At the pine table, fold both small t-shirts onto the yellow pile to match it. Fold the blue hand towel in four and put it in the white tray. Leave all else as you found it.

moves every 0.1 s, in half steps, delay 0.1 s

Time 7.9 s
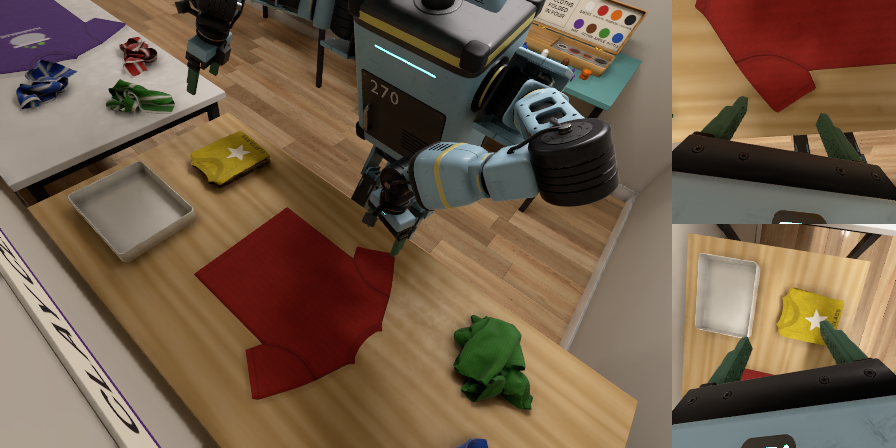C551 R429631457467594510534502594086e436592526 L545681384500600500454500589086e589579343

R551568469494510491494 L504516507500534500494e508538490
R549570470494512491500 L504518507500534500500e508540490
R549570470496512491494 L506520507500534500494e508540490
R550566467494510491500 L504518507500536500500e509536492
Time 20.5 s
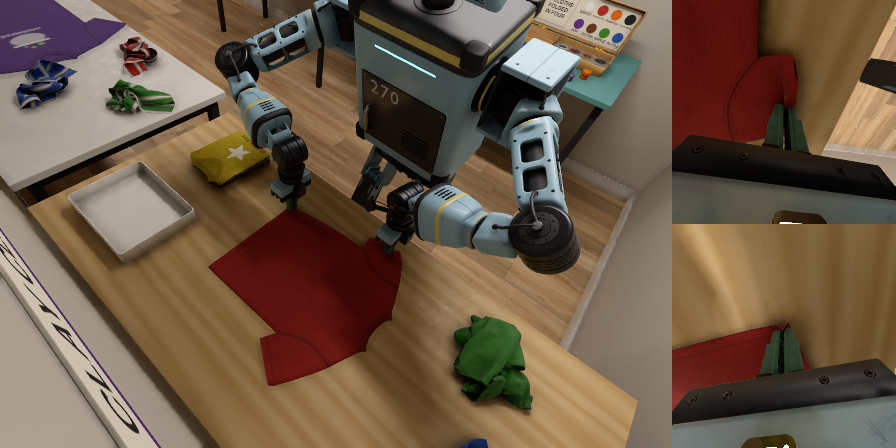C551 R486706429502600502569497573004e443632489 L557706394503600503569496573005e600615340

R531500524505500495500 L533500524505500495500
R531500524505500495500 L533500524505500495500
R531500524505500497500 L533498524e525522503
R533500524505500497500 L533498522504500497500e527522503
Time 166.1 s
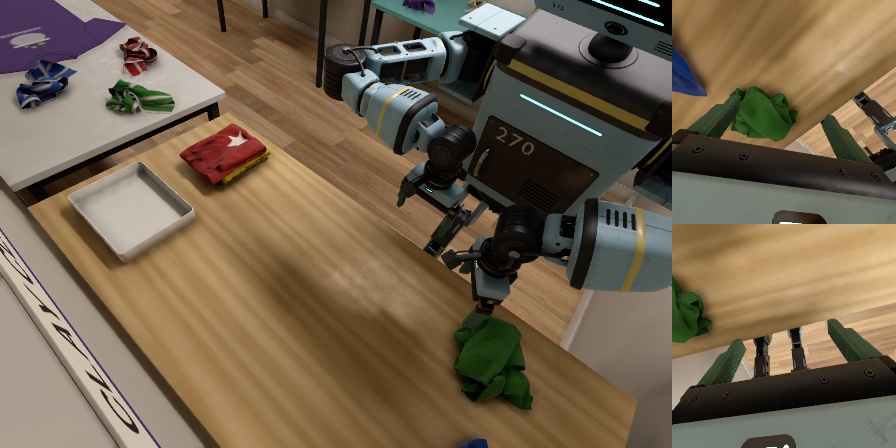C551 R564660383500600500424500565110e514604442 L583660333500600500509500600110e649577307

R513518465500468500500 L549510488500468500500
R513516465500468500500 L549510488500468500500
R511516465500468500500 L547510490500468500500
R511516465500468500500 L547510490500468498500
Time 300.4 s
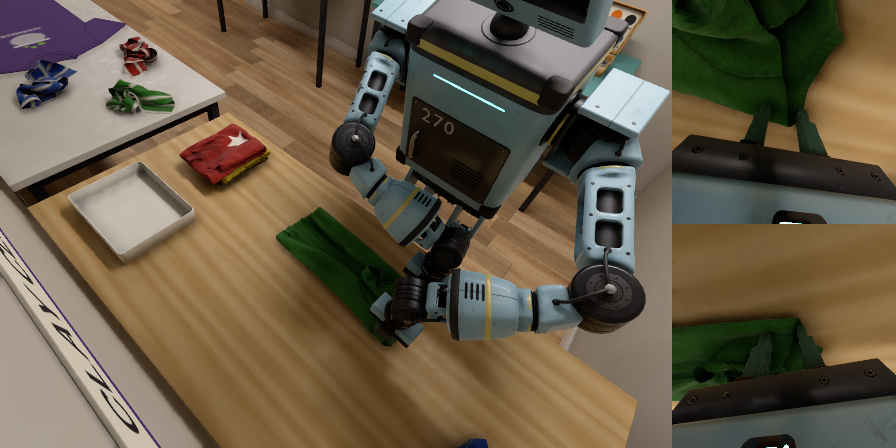C551 R568708357486599494573506432034e520631409 L549709332498600507573506432034e619623317

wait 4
R500504500 L500504500
R500506500 L500506500
hold
hold
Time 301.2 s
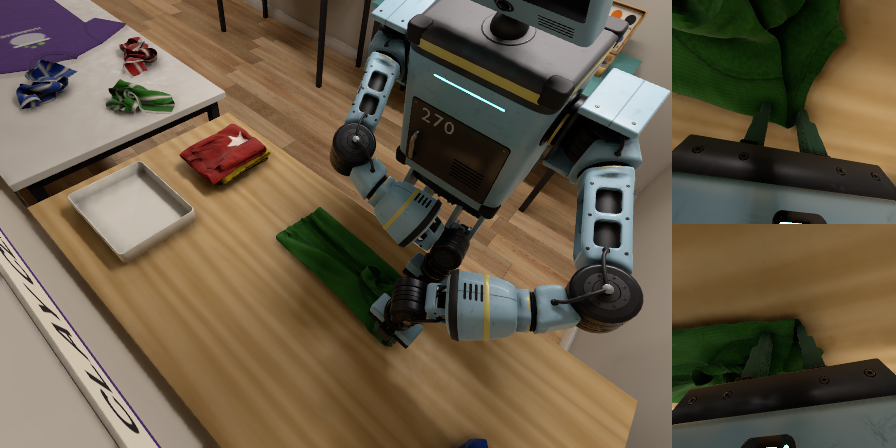C551 R568709357486599494573506432034e520632409 L549710332498600506573506432034e619624317

hold
R498504500500500500493 L500506500500500500494
R498506502500500500490 L498506502500500500490
hold
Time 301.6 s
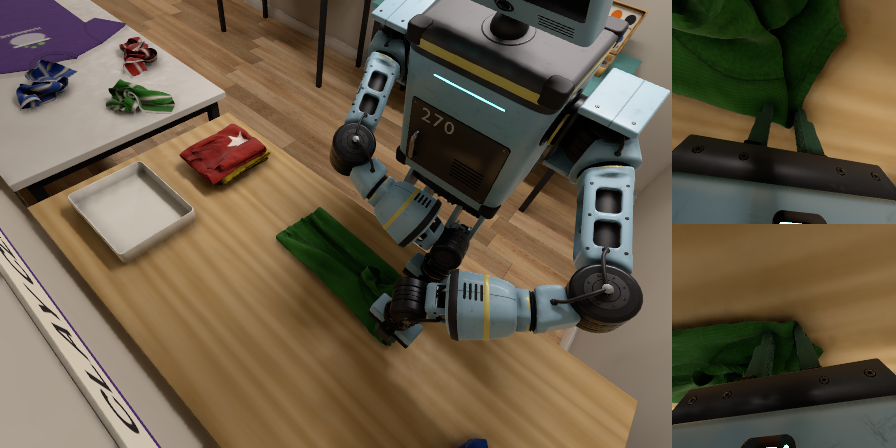C551 R568709358486599494573506432025e520632409 L548710332498600506573506432024e619624317

R496506503500500500495 L498506502502500500495
hold
R496506501500500500496 L498504500500500500496
R496506503 L498504502
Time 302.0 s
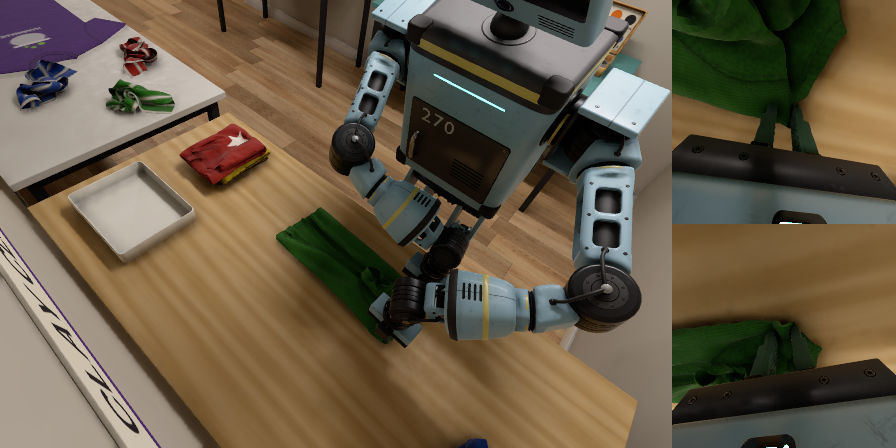C551 R568709358486599494573506432016e520632409 L548710332498600507573506432016e619624318

R496506503500500500494 L498506502500500500494
hold
R498506500500500500494 L500506500500500500495
R496506503500500500494 L498506502500500498495
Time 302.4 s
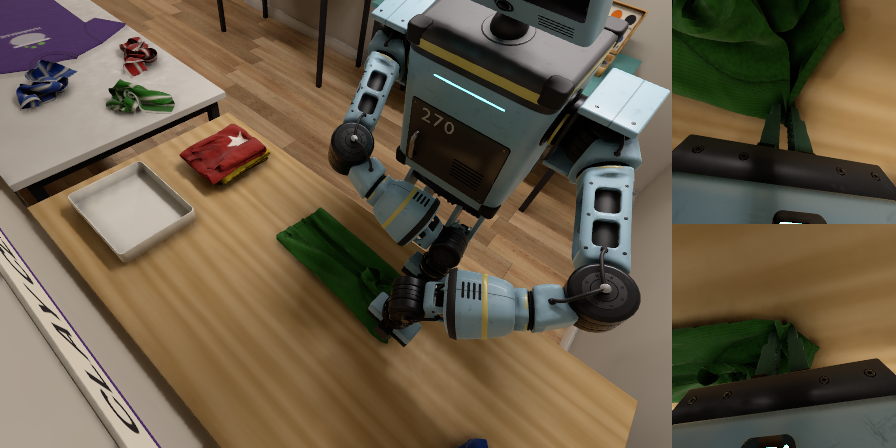C551 R567709358486599494573506432006e519632409 L547710333497600507573506432005e619624318

R495506503 L498506502
hold
hold
R498506502502500500490
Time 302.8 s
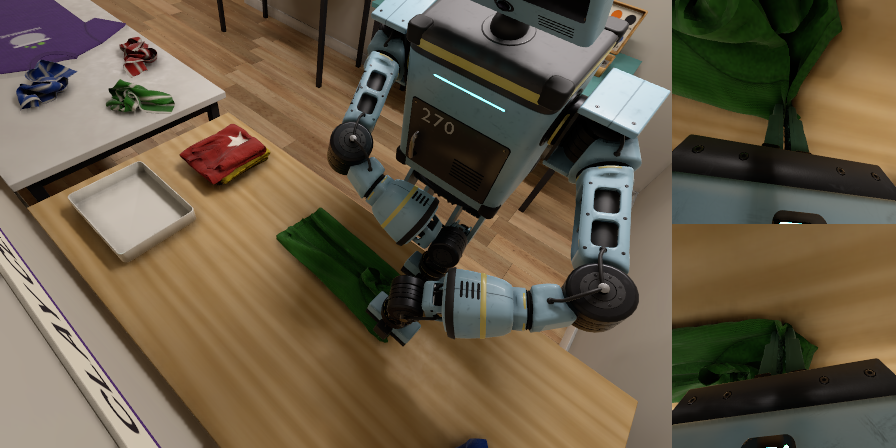C551 R567709358486599493573506432006e519632410 L547710333498600506573506432005e618624318

hold
hold
R498506500
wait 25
R495494505498500500500 L497494505
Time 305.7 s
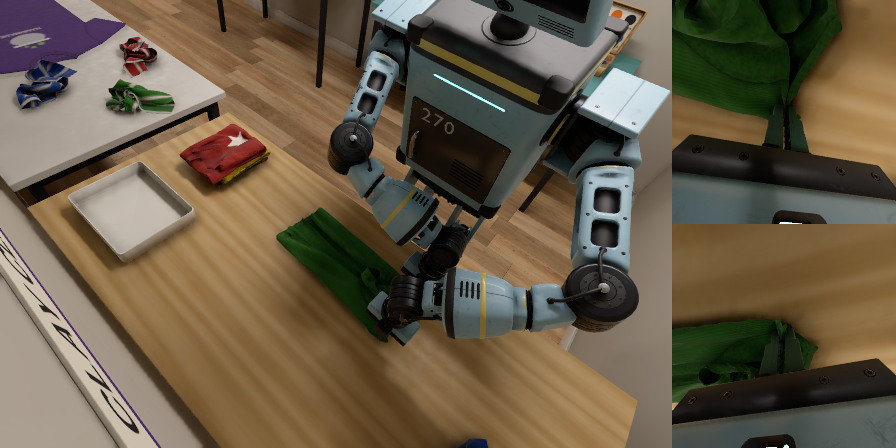C551 R567709358486599494573506432005e519632410 L547710333498600506573506432005e618624318

R493482507498500498500 L495482507500500498500
R491476506497500496500 L493474507497500496500
R491472508497500496500 L491470508
R489466515495500497500 L485464515497500496500
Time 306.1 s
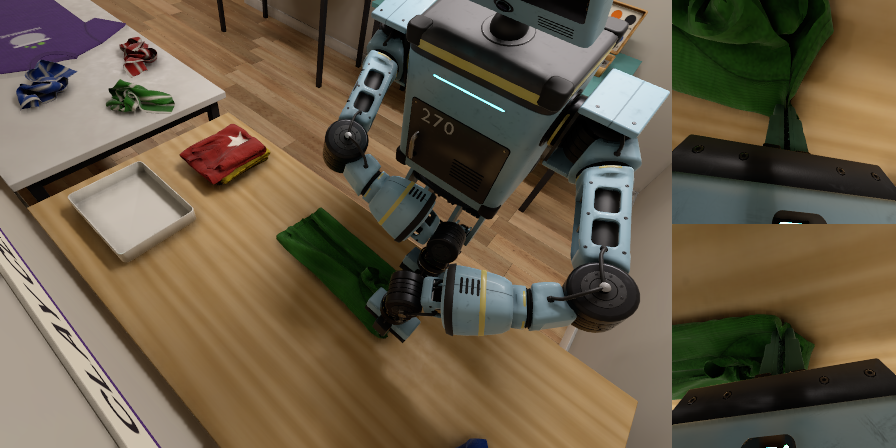C551 R565705360487599492573504432005e514629411 L546705334500600505573504432003e617622317

R480460522495500497500 L478460523496500493500
R475458526495500495500 L475458528496500493500
R475458528495500495500 L475458528496500493500
R477458527495500495500e451472522 L477458527496500493500
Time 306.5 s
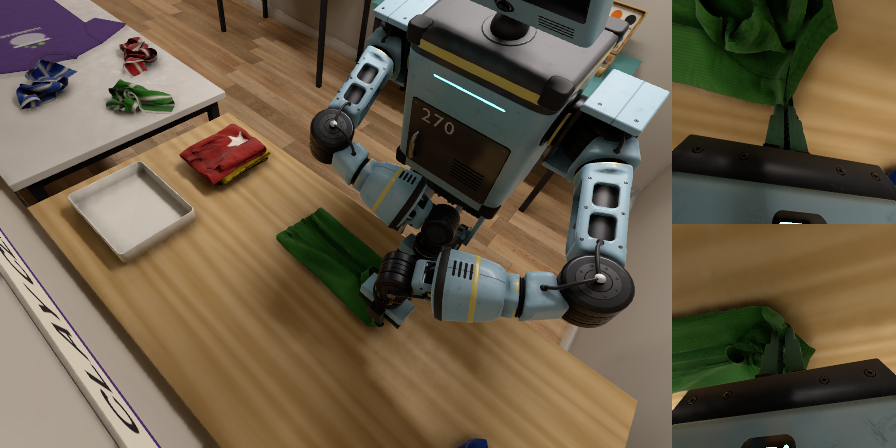C551 R561696364490599488573499431005e504625415 L542697339504600503573499432003e610618319

R477458525495500495500 L477458527496500493500
R473460526495500495500 L473460528496500493500e456474515
R471462530495500495500 L471462530494500493500
R470464531495500495500 L472462532494500493500
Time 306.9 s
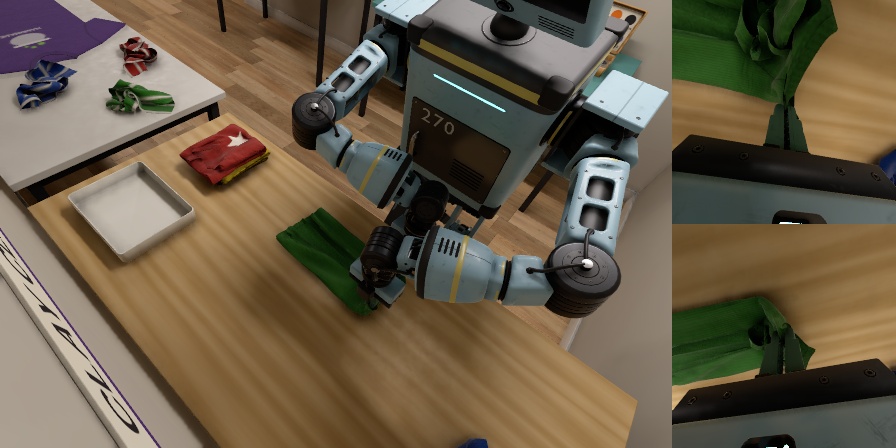C551 R556687370494598484573493432005e494620421 L536688345509600500573493432003e601612322

R471462530493500495500 L472464532496500493500
R473462530493500495500 L471462530496500493500
R471464530495500495500 L470462531496500493500
R470468531495500495500 L470468533497500495500
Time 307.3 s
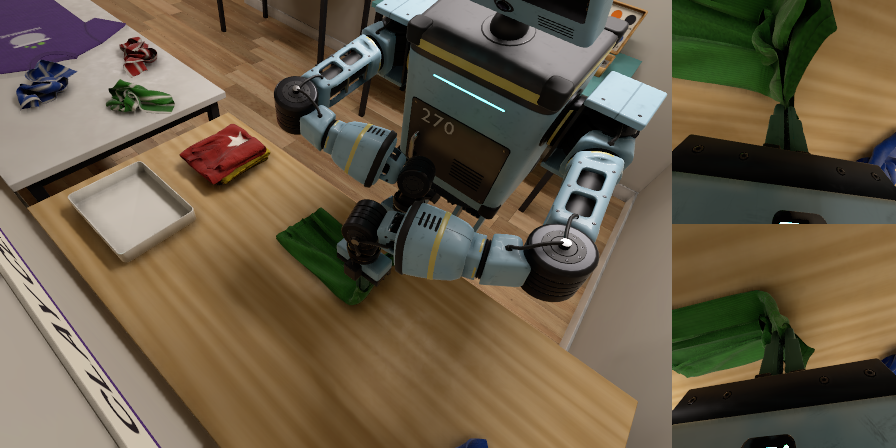C551 R550679377497598479572487432005e485616429 L530679352514599496573487432003e591609327

R470474533495500495500 L470474533495500495500
R470476533497500495500 L468476535495500495500
R470476533497500495500e465480550 L468476535495500497500
R468476533497500495500 L468476533495502497500
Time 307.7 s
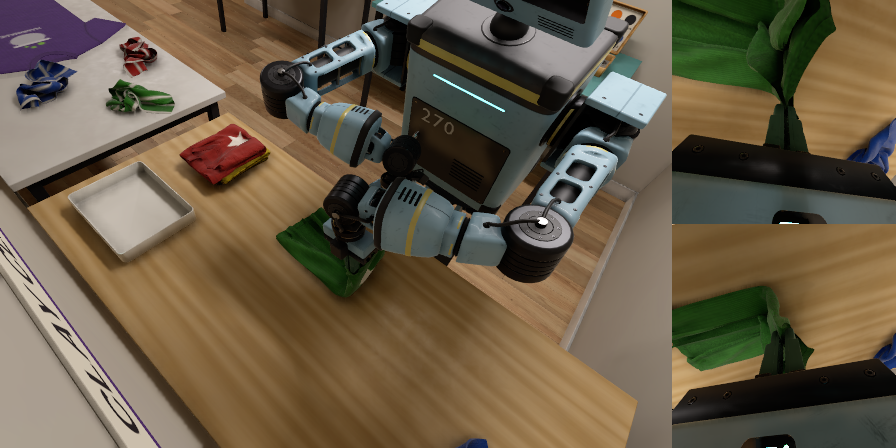C551 R543673384501597475572482433005e477612439 L523673359518598493572482433003e583606334

R471478530497500496500 L470478531497502496500
R484488520 L482488520499500496500
R495496505
R500500498
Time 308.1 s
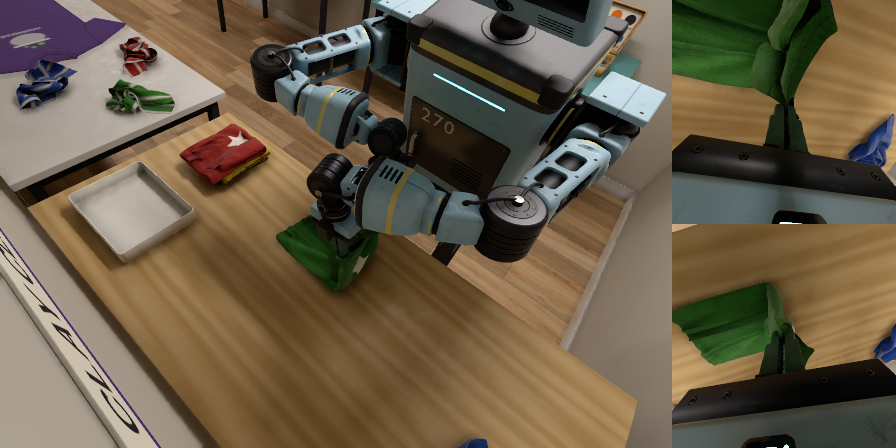C551 R538669389503596474571480433005e473610446 L518670364520598491571479433003e577605339

hold
hold
R500500500498500498500
R500500500
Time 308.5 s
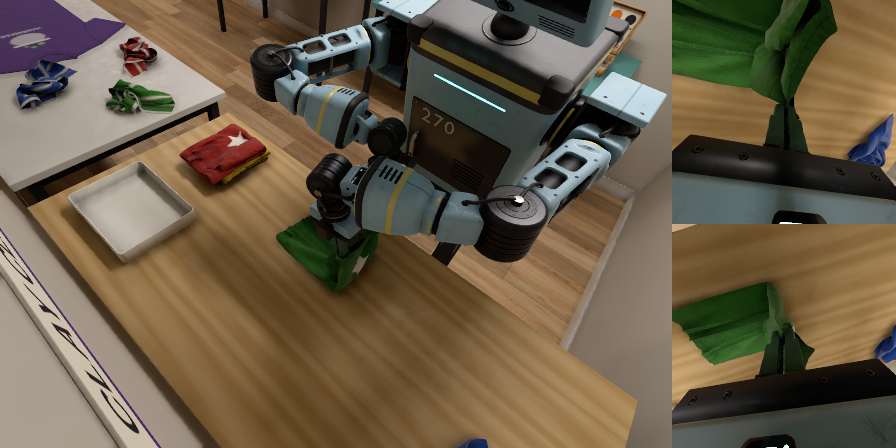C551 R538669389503596474571480433005e473610446 L518670364520598491571479433003e578605339

L500500500
hold
hold
hold
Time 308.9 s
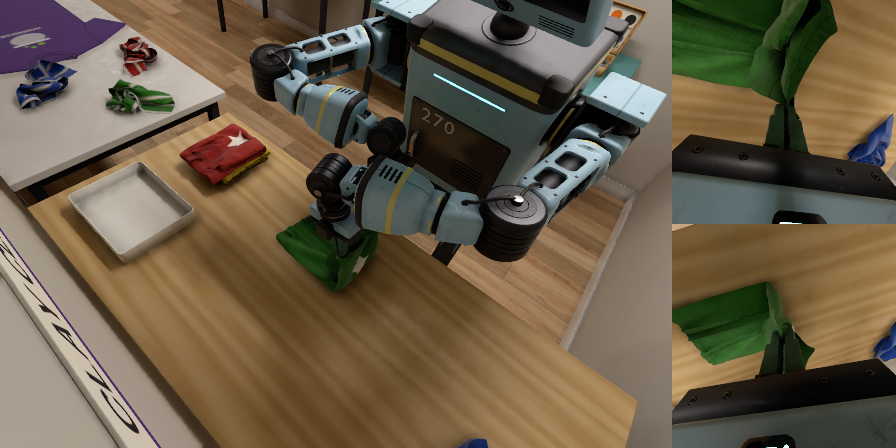C551 R538669389503596473571479433005e473611447 L518670364520598491571479433003e578605339

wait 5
R504500497500498500500 L504500497 B500499499
R507500494 L509500492500498500500 B500498497
R510500490500498500500 L514500489e512492487 B501496494
R516500487500496500500 L518500486500496500500 B501494491
R519500484500496500500 L523500481 B501493489
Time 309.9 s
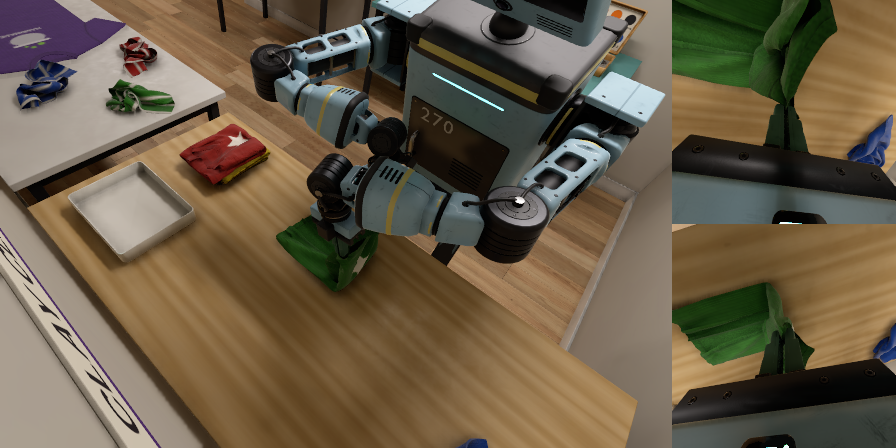C551 R538669389503596473571479433005e473611446 L519669364520598491571479433003e577604338

R523500481500494500500 L528502478500494500500 B501492488
R526500478500494500500 L531500473500494500500 B502491486
R532500475500494498500 L534500469500494500500 B502489484
R533500473500492498500 L538500468500492498500 B502488482
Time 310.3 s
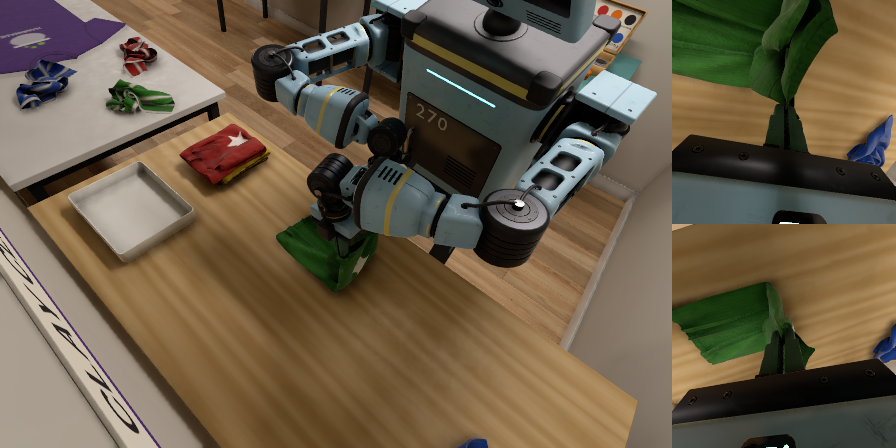C551 R539669389503596474572480433005e474612447 L518670364520598491571480433003e576604335

R535500470498492500500e524496458 L542500467500492498500 B502487481
R539500470498492500500 L548500464500492500500 B502487479
R542500467500492500500 L549500459500492500500e549490459 B502486478
R544500465500490498500 L551500459500490500500 B502485477
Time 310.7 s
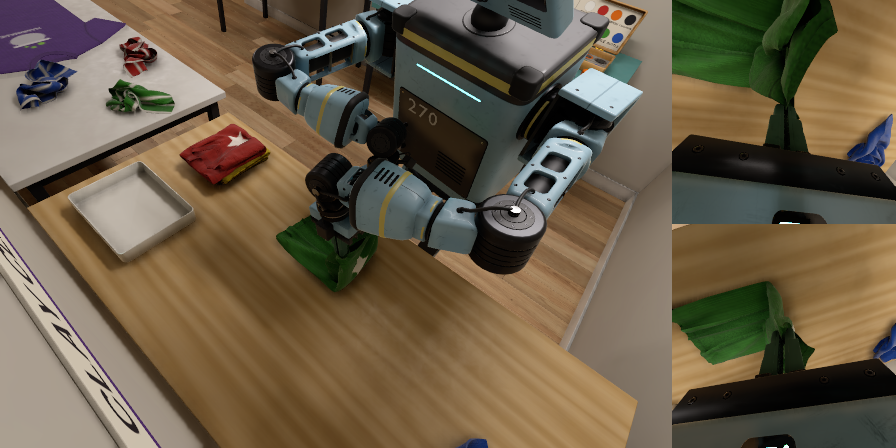C551 R538669389503596473572479433005e475612449 L518670364520598491571479433003e573603331

R542498465500490498500 L551500459500490498500 B502485477
R544498465498490500500 L553498459500490500500 B502485476
R546500464498490500500 L554500456500490500500 B502484476
R546500464500490500500 L554500456500490500500 B502484476
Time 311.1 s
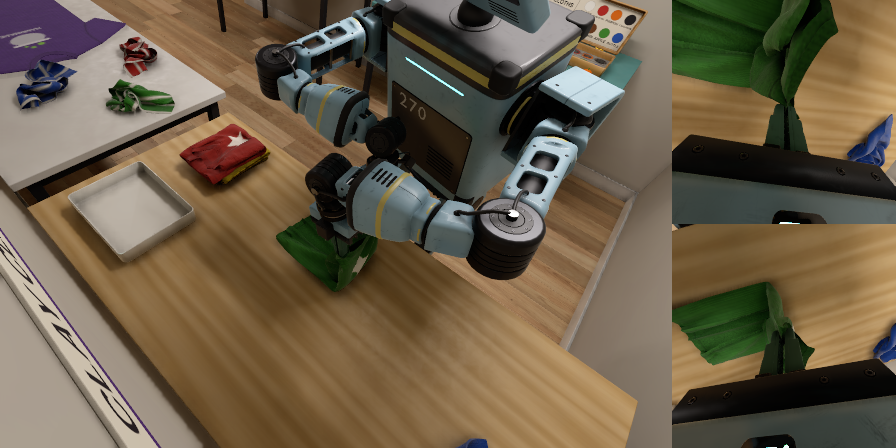C551 R538669389503596473572479433005e476613452 L518669364520598491572480433003e572603328

R544500467500490500500 L551500459500492498500 B502485476
R544500467500492500500e535496460 L549500459500492498500e556490472 B502485477
R542500465500492498500e533494463 L551500459500490500500 B502485478
R540498467500492498500e532498465 L547498462500490500500 B502486479
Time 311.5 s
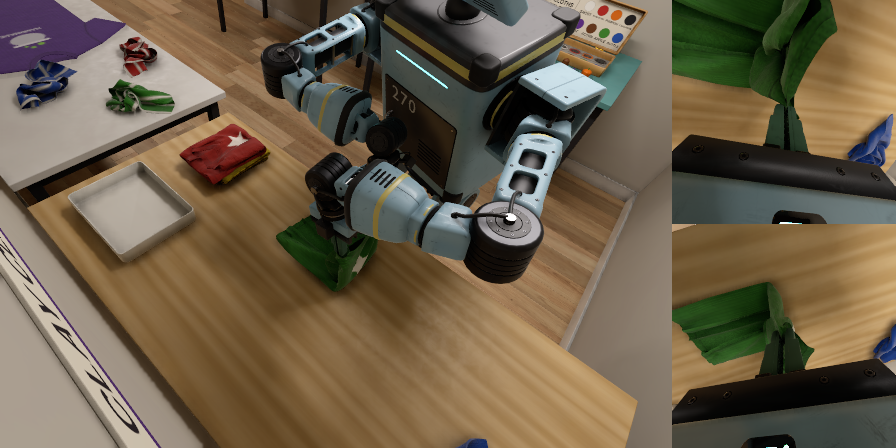C551 R538669389503596473571479433005e479612455 L518669364520598491572480433003e570601327

R537502472500492500500 L544502465500492498500 B502487479
R535500472498492500500 L542500465500494500500 B502488481
R531500473498492500500 L538500468500494500500 B502489482
R530500476500494500500 L535500472500494500500 B502490484
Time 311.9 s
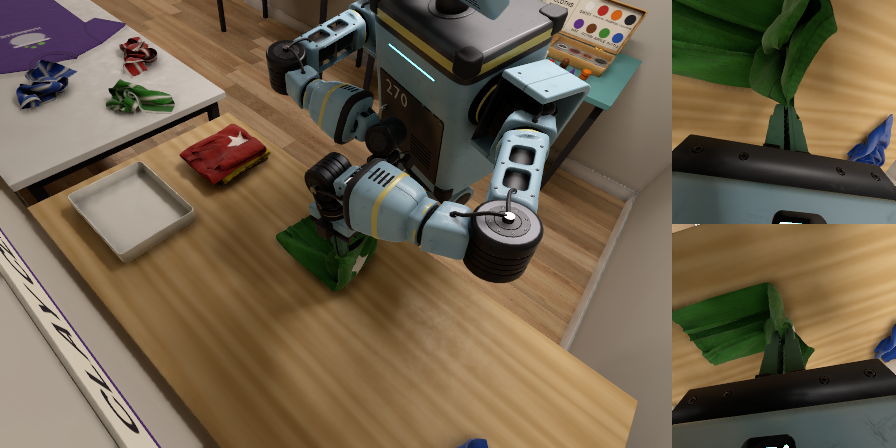C551 R538669390503596473571479433005e481613458 L518670365520598491571479433003e570601327

R526498478500494500500 L530500476500494500500 B502491486
R523498481 L526500478500494500500 B501492489
R517500484500496500500 L521500483 B501494491
R514500489 L516500487500498498500 B501495492
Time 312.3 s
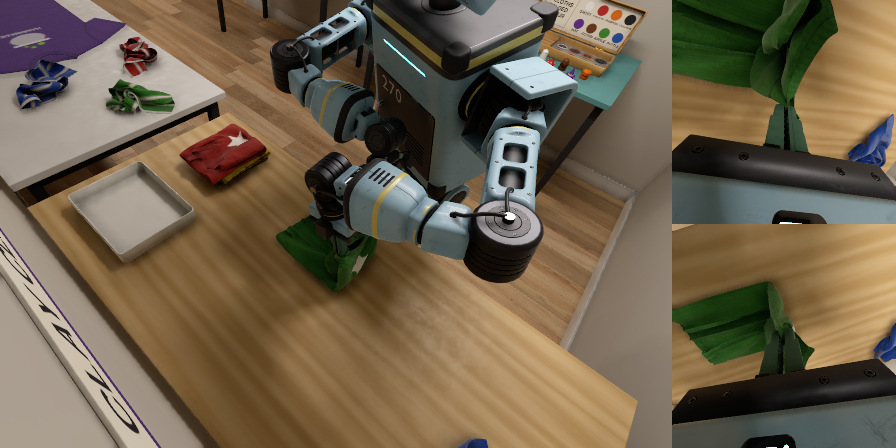C551 R538669390503596473571479433005e483613460 L518670365520598491572479433003e570602327

R511500492500498500500 L510500490 B501496494
L505502495500498500500
hold
L502500500
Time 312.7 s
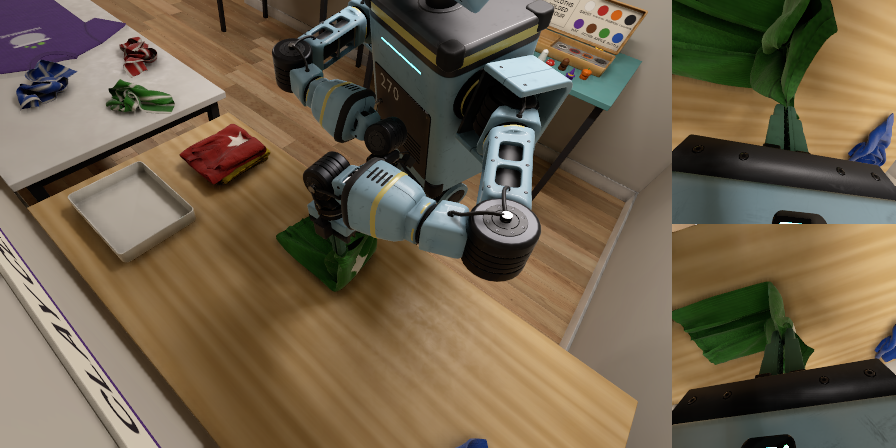C551 R537669390503596474571479433005e484613461 L517670365520598491571479433003e569602328

hold
hold
hold
hold
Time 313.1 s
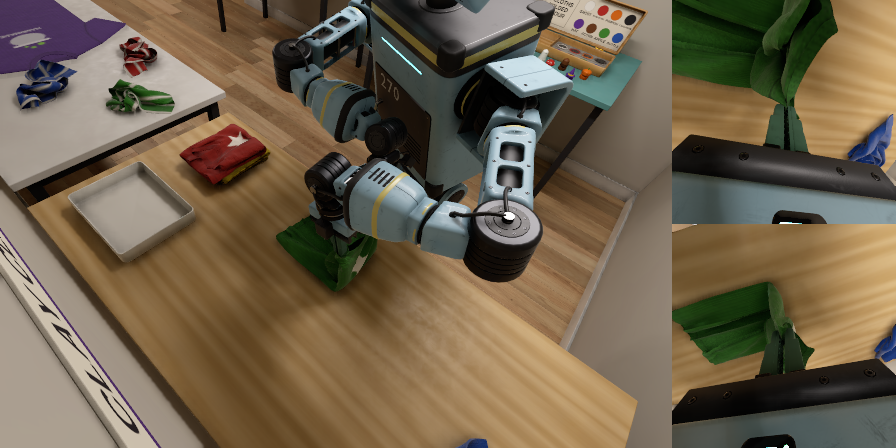C551 R538669390503596474571480433005e484613460 L517670365520598491571479433003e569602328

hold
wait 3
R488510513497500496500 L488510513497500496500
R477520525494500493500 L475520528495500495500
R470524533492500491500 L468524535493500493500
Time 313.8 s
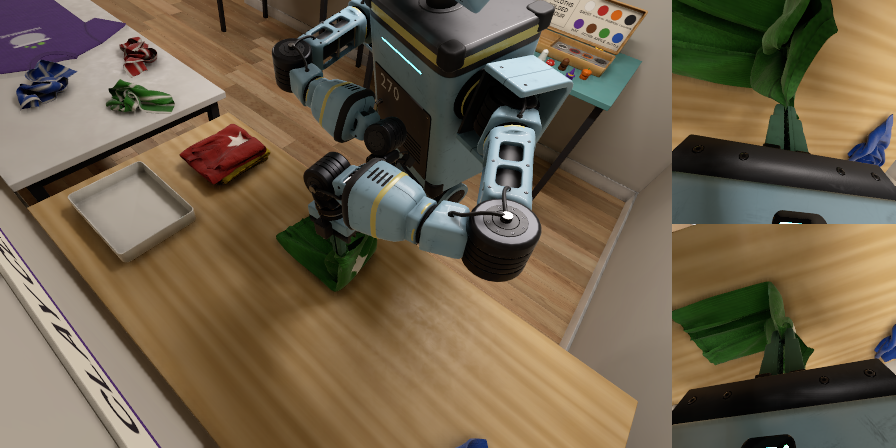C551 R536671391504596472571478433005e480615464 L516671367521597490571477433003e564603330

R470522533493500493500 L468522533493500493500
R472522532494500493500 L471522530493500493500
R471524530494500493500 L471524530494500493500
R470530531493500493500 L468530533494500493500
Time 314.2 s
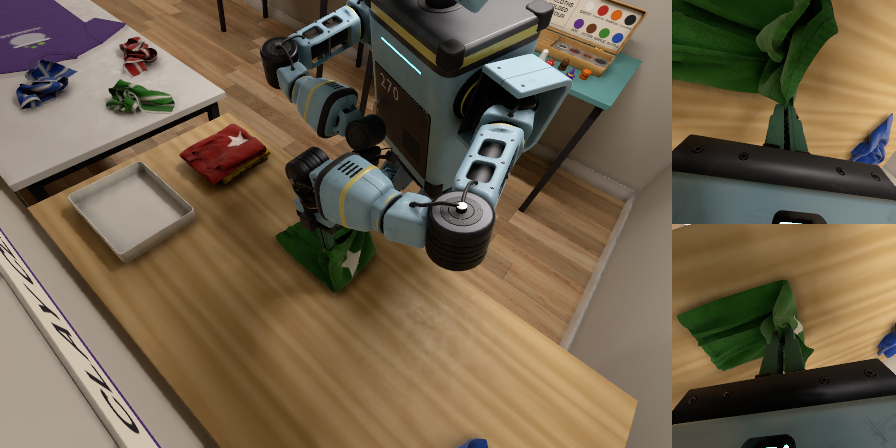C551 R530675398509594468569471434005e473619475 L509676374526595485570470435003e552606336

R468536533492500491500 L468536535493500493500
R468538535492500491500 L468538535493500493500
R470538533492500491500 L468538533493500493500
R470540533492500491500 L468538533492500491500e445520552
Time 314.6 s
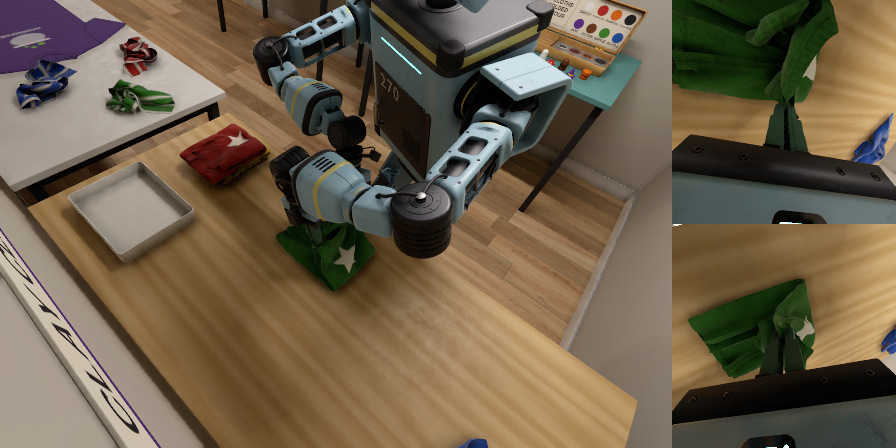C551 R523683405514592462568463436005e468625488 L502684381531593480568463437003e540611345

R470538531492500491500e483518558 L470538533492500491500e450520553
R471536530494500493500e488514553 L471538530493500493500e457522552
R475534528495500495500 L475536528495500495500
R479536525495500495500 L477534525495500495500
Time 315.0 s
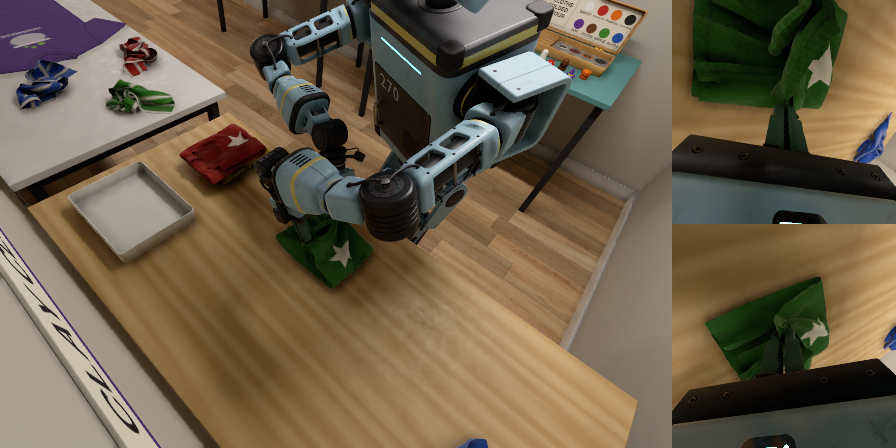C551 R517691412519589458565456438005e465630500 L496692388537589475566456439003e531616357

R479536525494500493500 L477536525495500495500
R477534525494500493500 L475534526495502495500
R476532523495500495500 L479532525495500497500
R487520515 L487520515498500498500
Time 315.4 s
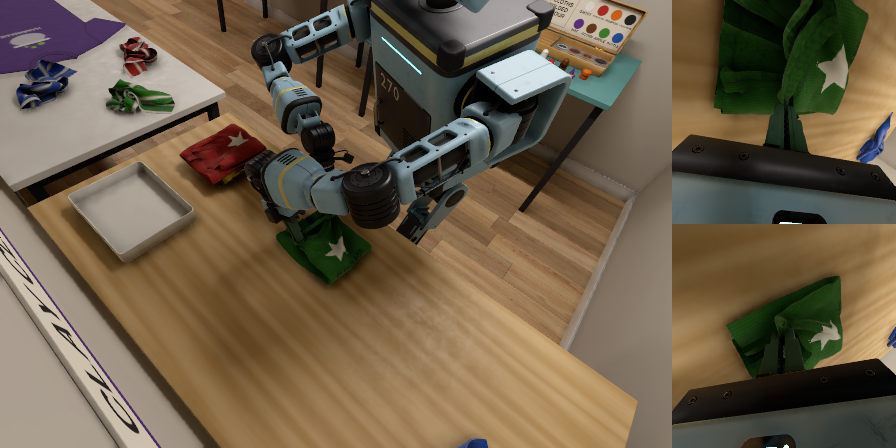C551 R512699417523586455563451440005e465633510 L491699393541587471563451440003e525622367

hold
hold
L500500500
hold
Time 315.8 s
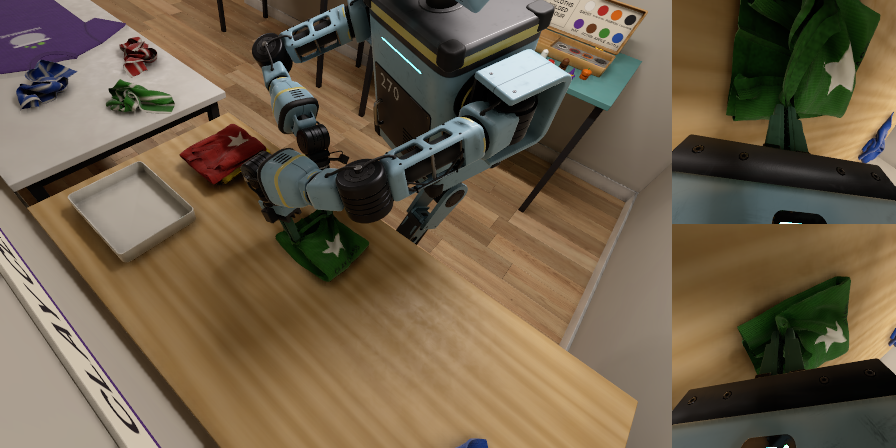C551 R511700419524586454563451440005e465634511 L490701394541586471563450441003e525622369

hold
hold
hold
hold
R493504506498500498500 L493504506498500498500
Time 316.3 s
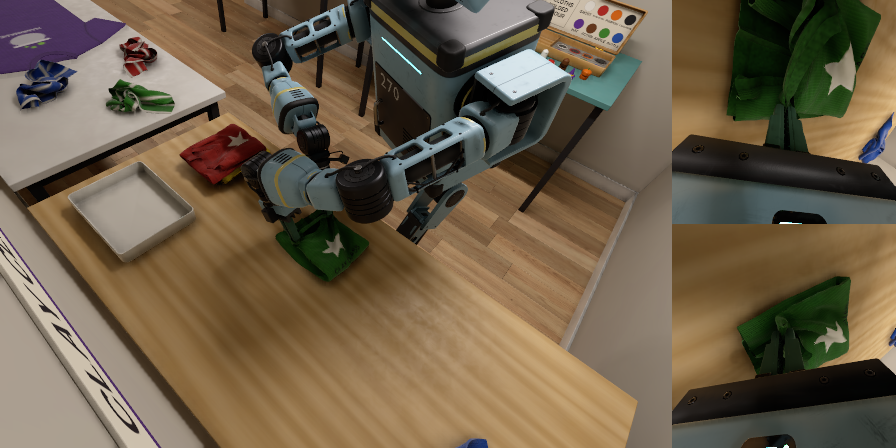C551 R511700419524586454563451440005e465634511 L490701395541586471563450441003e524622369

R488508511 L486508509
R484512513497500496500 L482510514498500498500
R484510513497500496500e496494519 L482508512498500498500
R484510513497500496500 L482510512497500496500
